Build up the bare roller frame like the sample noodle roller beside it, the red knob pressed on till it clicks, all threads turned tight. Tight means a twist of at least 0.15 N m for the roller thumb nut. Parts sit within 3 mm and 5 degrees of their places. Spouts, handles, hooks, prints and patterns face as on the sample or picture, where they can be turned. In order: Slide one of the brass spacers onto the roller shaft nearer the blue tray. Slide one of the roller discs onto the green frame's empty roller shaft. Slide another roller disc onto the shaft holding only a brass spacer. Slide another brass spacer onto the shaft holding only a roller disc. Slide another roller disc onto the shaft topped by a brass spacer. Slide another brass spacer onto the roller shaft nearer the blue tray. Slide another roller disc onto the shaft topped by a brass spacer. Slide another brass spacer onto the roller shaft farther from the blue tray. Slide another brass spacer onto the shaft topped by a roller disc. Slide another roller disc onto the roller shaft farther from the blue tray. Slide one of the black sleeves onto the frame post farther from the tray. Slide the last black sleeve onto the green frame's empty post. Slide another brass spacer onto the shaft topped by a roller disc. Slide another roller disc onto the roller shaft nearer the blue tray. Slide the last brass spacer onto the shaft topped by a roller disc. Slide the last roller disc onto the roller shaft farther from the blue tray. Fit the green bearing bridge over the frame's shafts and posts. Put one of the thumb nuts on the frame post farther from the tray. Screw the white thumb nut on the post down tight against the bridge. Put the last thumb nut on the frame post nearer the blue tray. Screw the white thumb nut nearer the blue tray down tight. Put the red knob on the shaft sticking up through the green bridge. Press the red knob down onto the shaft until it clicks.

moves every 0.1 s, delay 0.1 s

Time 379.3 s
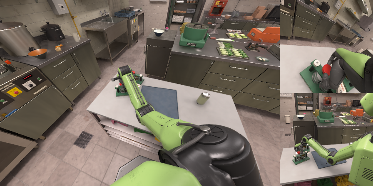C548 R461632392500600500457500590017t517524606i517568608m506545563r490543556e507610312 E472549

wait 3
R501500499
hold
R500500500
hold
R499501500
R499503499
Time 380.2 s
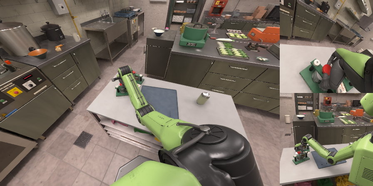C548 R461632392500600500457500590017t517524606i517568608m506545563r490543556e507610311 E472549

R500504499
R500503500
hold
R500502501
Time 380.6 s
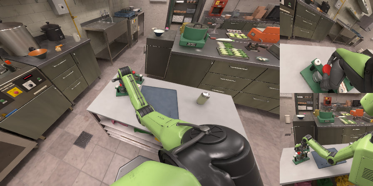C548 R461634392500600500457500590017t517524606i517568608m506545563r490543556e507610311 E472549

hold
R500502501
R500503500
R500504500
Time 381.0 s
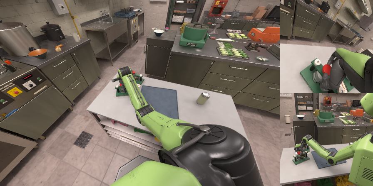C548 R461635392500600500457500590017t517524606i517568608m506545563r490543556e507611311 E472549

R500502499t500503499i501495498
R500501499t500500499i500499500
Rt500498500i500501500
Rt500497500i500502500
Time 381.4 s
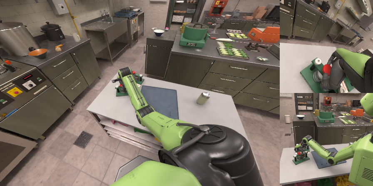C548 R461635392500600500457500590018t517524606i517569608m506545563r490543556e507611311 E472549

Rt500496501i500503500
Rt498494500i499507499m500499503r500499502
Rt499497500i499505499m500499506r500499505
Rm500500506r500499505
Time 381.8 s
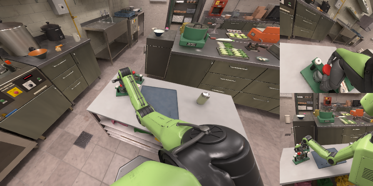C548 R461635392500600500457500590027t516518607i516576608m506544566r490542559e507611311 E472549

Rm500500506r500499506
Rm500500505r500499505
Rm500499504
hold
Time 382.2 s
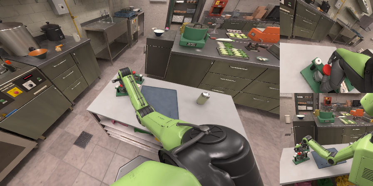C548 R461635392500600500457500590027t516518607i516576607m506544572r490541565e507611311 E472549

Rm500500501
R500496500
R502490500
R502488501500501500500
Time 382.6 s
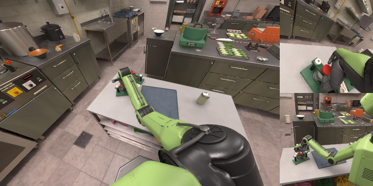C548 R462634392500600500457500590026t516518607i516576607m506543574r490540566e507610311 E472549

R502490501
R501494500t501508500i501492500
R500497500t501512500i501488501
Ri501488501
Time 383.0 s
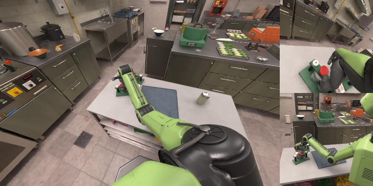C548 R462631392500600500458500591017t517524607i517569608m506543574r490540566e507610312 E472549

Ri501493500
R500501500i501494499
R500502500t501504500
R500503500t500496499
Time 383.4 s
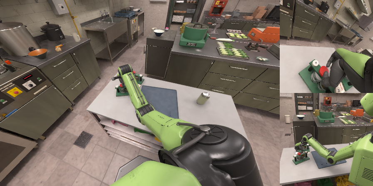C548 R462631392500600500458500591005t517532607i518560608m506543574r490540566e507610312 E472549

R500503500t501500498i501495498m500500498r500500499
R500502500t500502500i500499500m500500501r500500501
R500501500t500503501i500501501m500500501
Rt500502501r500500501
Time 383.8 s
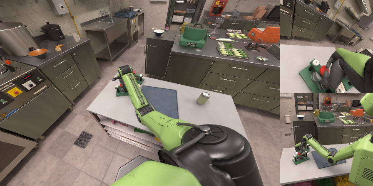C548 R462632392500600500458500591004t518532607i519559608m506543574r490540566e507610312 E472549

Rt500502499i500498499m500500499r500500499
Rt500502500i499500500m500501500r500499500
R500501500t500501500m500500501r500499500
R500503500i500501500m500500501
R500505500
R500505500r500501500
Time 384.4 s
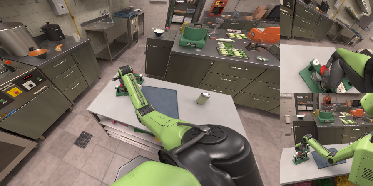C548 R462633392500600500458500591002t518534606i518560608m506543575r490540566e507610312 E472549

R500505500
R500507499i500500501
R500508499
R500510500
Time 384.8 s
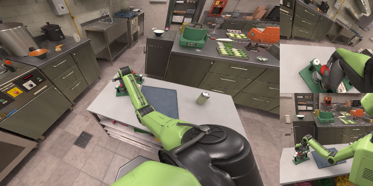C548 R462633393500600501458499591002t518534606i518559607m506543575r490540566e507611312 E472549

R500511500
R500512499i499501502
R501513499
R501514499
R501516499t500500502
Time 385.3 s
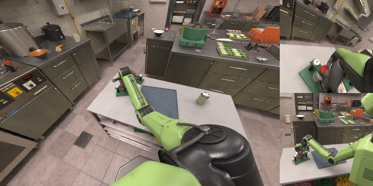C548 R461634393499600502458498591002t517534605i518559607m506543575r490540566e507611312 E472549

R501517499
R501518499i499502503
R501519500t501500503
R501520499
R501522499
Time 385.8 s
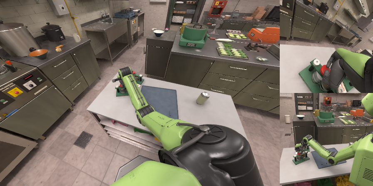C548 R461634394499600502458497591002t517534605i518559607m506543575r490540566e507611312 E472549

R501523500
R501524500t502500503
R501525500i499502504
R499504503499500500500t502500504
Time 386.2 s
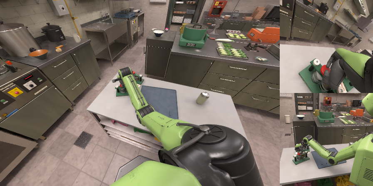C548 R461634394498600503458497591002t517534605i518559607m506543575r490540566e507611313 E472549

Ri499503504
hold
hold
Rt501499501
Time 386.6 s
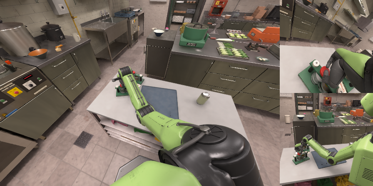C548 R461633394498600502458497591001t518535608i518560609m506543575r490540566e507611312 E472549

R500506501
R500505501i499503501
R500501500t501499500i499503501
R500497500
R500493501t501498500
R500490500t499500499i500500499
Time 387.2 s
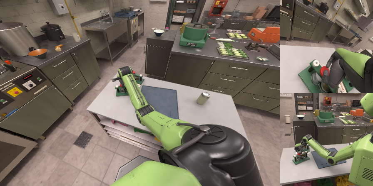C548 R461632393499600502458498591003t519534608i518562610m506543575r490540566e507610312 E472549

R500489500i501498498
R500492500
R500496500
hold
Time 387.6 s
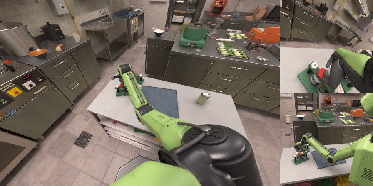C548 R461628393499600502458498591003t518534607i518561608m506543575r490540566e507609313 E472549

hold
R501493500
R502484500500501500500
R509474497500502500500
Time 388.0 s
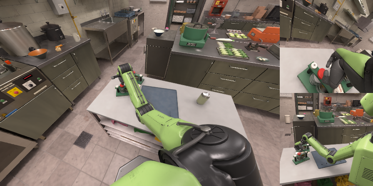C548 R462625393499600502458498591003t518534607i518560608m506543575r490540566e506608313 E472549

R518467494500504500500t500495500i499504500
R530460491499508500500t499487500i498513500
R538457489499511499500t498481504i497520504
R540461488499512499500t497482511i497523515
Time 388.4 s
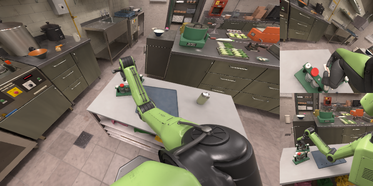C548 R471611390499600502467498594015t517526607i517569608m506543575r490540566e511606317 E472549

R537468489499511499500t498479516i498525516
R530477491499510499500t501479513i500518510
R523486493499508499500
R514495496499505499500t500494501
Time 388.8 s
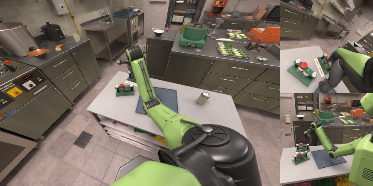C548 R486598386499600501482499598057t516499624i515598625m506543575r490540566e518604321 E472549

R506501499t499497500
R502503500
R501502500
hold
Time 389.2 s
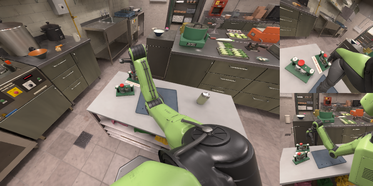C548 R488598385500600500485500599062t515494625i515599625m506543575r490540566e519605321 E472549

hold
hold
hold
hold
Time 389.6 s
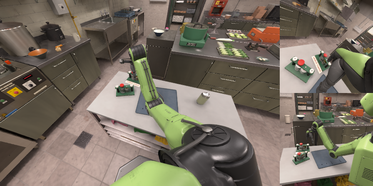C548 R488598385500600500485500599062t515494625i515599625m506543575r490540566e519605321 E472549

hold
hold
hold
hold
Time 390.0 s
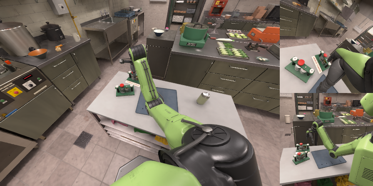C548 R488598385500600500485500599062t515494625i515599625m506543575r490540566e519605321 E472549

done
